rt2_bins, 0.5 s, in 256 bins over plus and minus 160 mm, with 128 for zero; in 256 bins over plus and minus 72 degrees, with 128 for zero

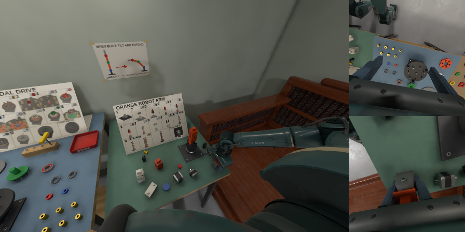R 332 -371 17, 0 0 -100, 100 -7 0, 37. L 274 393 379, 0 0 -100, 0 100 0, 110. Base. Head -22 38. Camera 109 -32 622, 73 -29 -62, -37 -93 0

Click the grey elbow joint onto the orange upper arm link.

0 130 129 168 128 128 120 255 128 128 128 128 128 128 0 128 128 128 128 128
